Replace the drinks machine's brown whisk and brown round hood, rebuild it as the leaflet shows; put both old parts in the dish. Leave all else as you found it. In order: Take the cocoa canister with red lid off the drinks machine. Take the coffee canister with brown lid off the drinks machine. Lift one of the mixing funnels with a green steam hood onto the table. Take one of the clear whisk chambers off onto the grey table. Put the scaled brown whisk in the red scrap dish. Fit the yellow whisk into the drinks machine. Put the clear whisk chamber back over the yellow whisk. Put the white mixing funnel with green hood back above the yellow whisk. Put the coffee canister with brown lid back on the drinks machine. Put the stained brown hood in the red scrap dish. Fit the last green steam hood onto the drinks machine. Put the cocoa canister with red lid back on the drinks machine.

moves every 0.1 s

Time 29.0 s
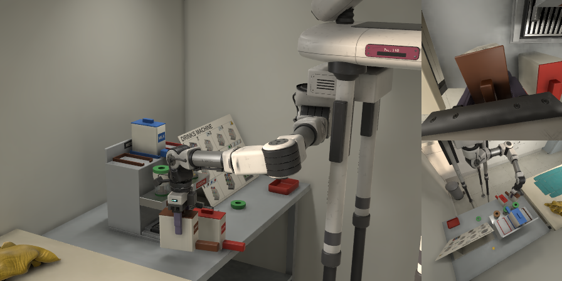C516 R480689669502600500527500596056e547611615

R502533497
R501521500
R500514500500500500522
R500506500
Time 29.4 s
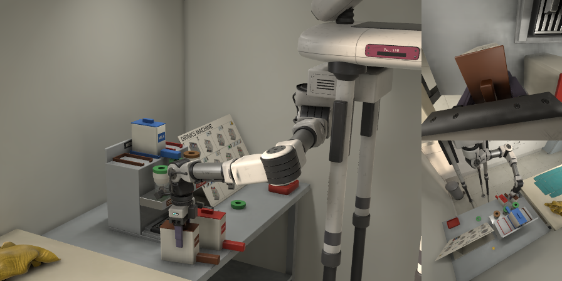C516 R480697669502600500527500596056e547616615

hold
hold
R500500500
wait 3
R500489500
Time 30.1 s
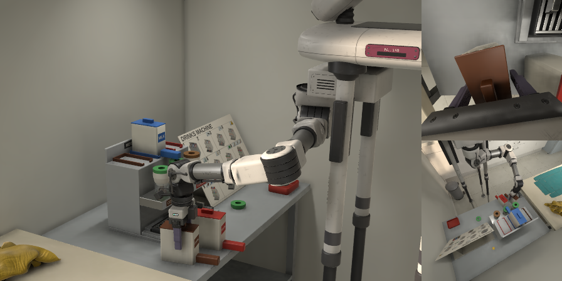C516 R480697669502600500527500596078e547616615

R500477500
R499462501e503482497
R498453503e500479499
R496448507500501500500
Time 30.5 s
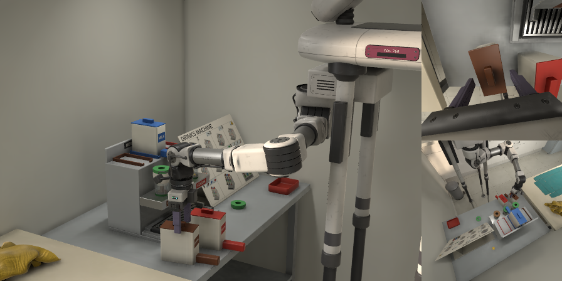C516 R479682669502600500527500596078e548610615

R493448512500503500500
R490450518500505500500
R488453523500506500500
R486456528500508500500
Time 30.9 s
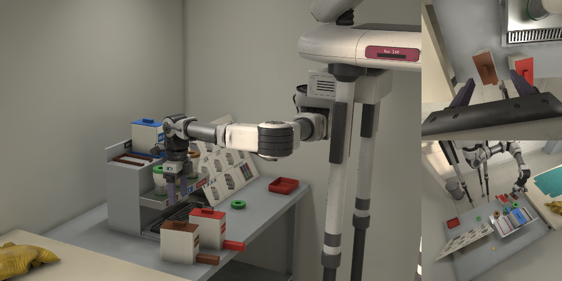C516 R476664676501600499533500594078e543600617

R484460533500509500500
R482465537500509501500
R481470541500508501500
R481476544501506500500
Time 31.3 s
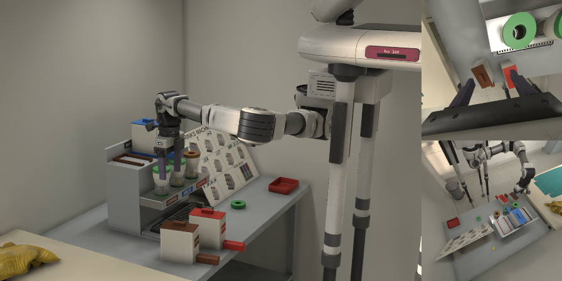C516 R469650690500600499544501590078e531592625

R481483547501505500500
R481493547
R483501545
R488509533500500500500
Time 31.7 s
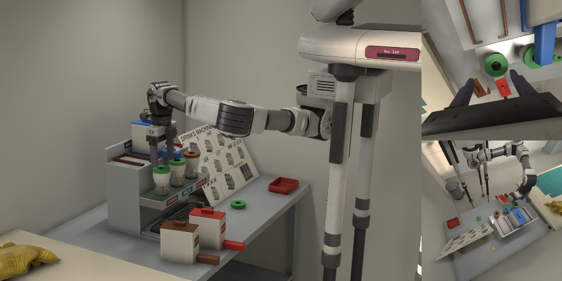C516 R461645708500600500548500588078e517591638

R493512521
R497510509
hold
hold
hold
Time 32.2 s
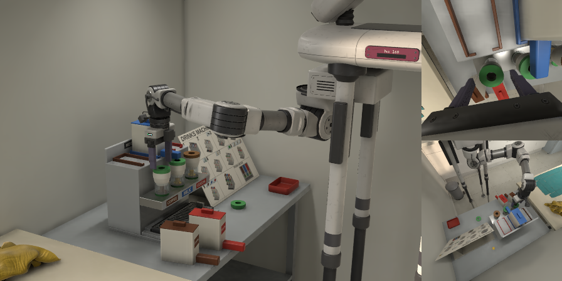C516 R459649714500600500548500588078e513592642

hold
R500508499
R500516499
R501522499
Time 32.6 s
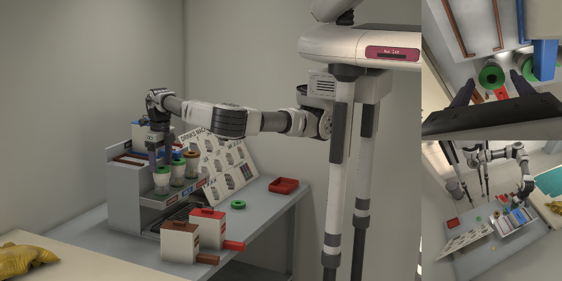C516 R459652714500600500548500588078e513594642

R501523500
R500520500
R500516500500500500475
R500510500
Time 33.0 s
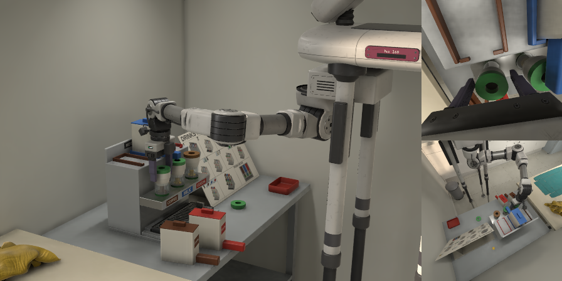C516 R459660713500600500548500588078e513597642

hold
R500501499
hold
hold
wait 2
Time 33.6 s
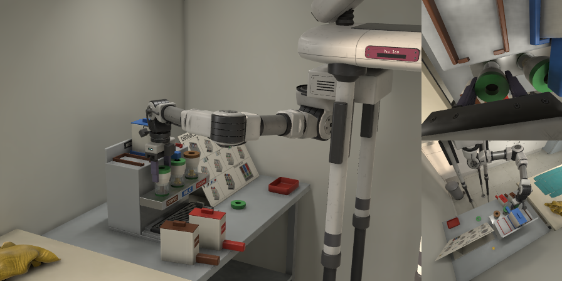C516 R459661713500600500548500588057e513598641

hold
R500490500
R500480500
R500474500
R500476500
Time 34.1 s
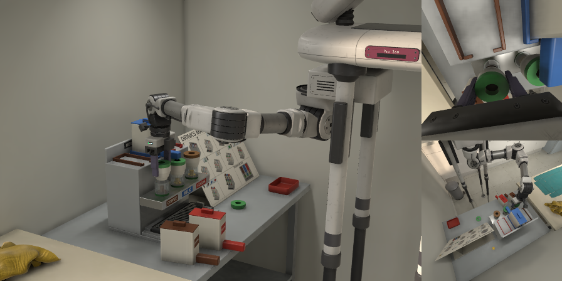C516 R460655713500600500548500588057e513595641

R500485500
hold
hold
R496498488
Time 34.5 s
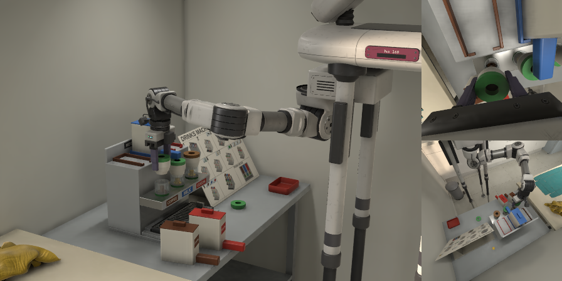C516 R460651713500600500548500588057e513593642

R491498475
R487505460500498500500
R485516454500496500500
R485528451499492500500
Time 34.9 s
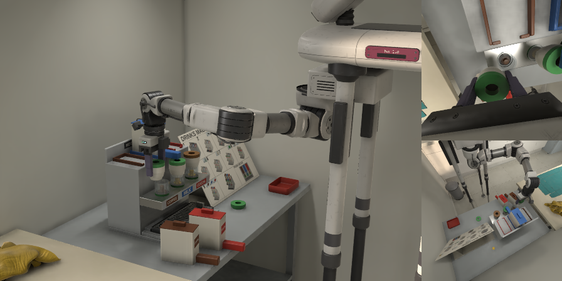C516 R455653700500600500546499589057e518595636

R486535453499489501500
R488540456499486501500
R489543459500485500500
R490546463500485500500
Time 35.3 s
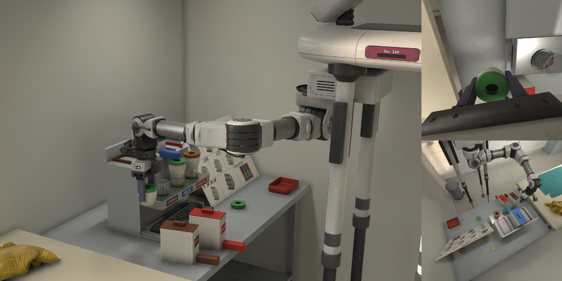C516 R451666684500600500532500595057e523603630

R491548465500486500500
R492550467500489500500
R493551469499492500500
R494551473499496501500
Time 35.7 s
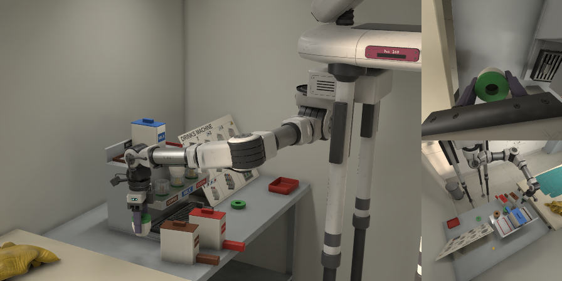C516 R447688668501600500514500599057e525613628

R495547478
R497538485
R499528492500500500500
R500519498
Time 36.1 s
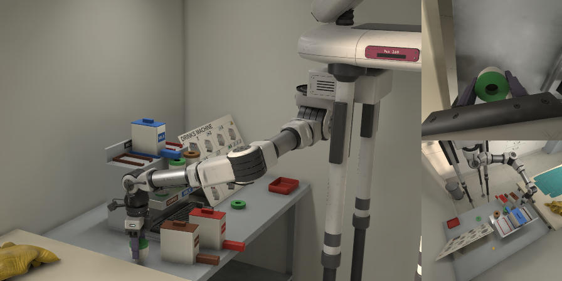C516 R446704661500600500513500599057e525621629

R500512500500500500521
R500506500
R500503500
hold
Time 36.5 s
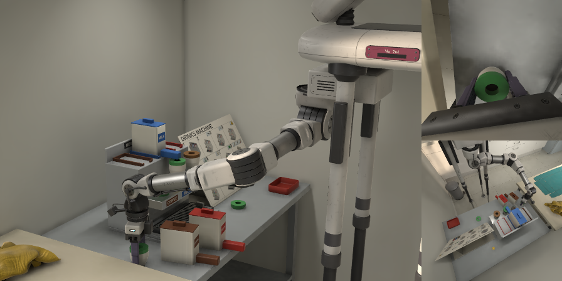C516 R446707661500600500513500599064e525622630

hold
hold
hold
hold
hold
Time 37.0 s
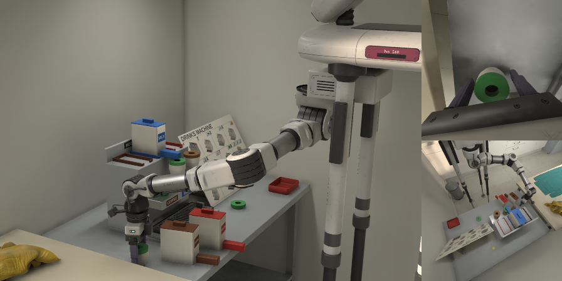C516 R446707661500600500513500599078e525623630

R500489500e503498498
R500477500
R501462503
R503454507500501500500
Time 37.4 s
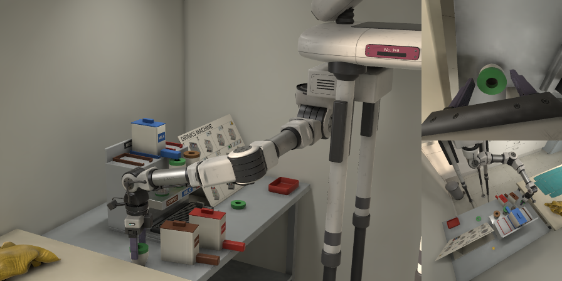C516 R446700662500600500513500599078e526619629

R505449514500503500500
R508450519500506500489
R509452524500509500500
R510454527500511500500
